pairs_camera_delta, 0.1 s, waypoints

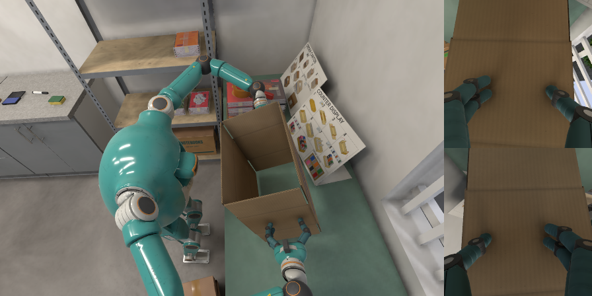R 210 255 737, 14 -41 90, -90 34 29, 80, tips 0 -50 146, 12 48 147, -12 47 147. L 203 -48 983, 17 96 -22, 90 -25 -36, 84, tips 0 52 145, 12 -49 147, -12 -48 147. Base. Camera 1015, -9 -63 -78

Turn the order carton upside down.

R: position x=-6 y=-7 z=+16 rotation rx=+0.2 ry=-4.3 rz=+3.4 grip=-1 thumb thumb_x=+0 thumb_y=+0 thumb_z=+0 index index_x=+0 index_y=+1 index_z=+0 middle middle_x=+0 middle_y=+0 middle_z=+1 | L: position x=-5 y=-5 z=+14 rotation rx=-0.1 ry=-4.2 rz=+3.6 grip=-3 thumb thumb_x=+0 thumb_y=-1 thumb_z=+0 index index_x=+0 index_y=+0 index_z=+0 middle middle_x=+0 middle_y=+3 middle_z=+1 | base forward=+0 left=+0 turn_left=+0.1
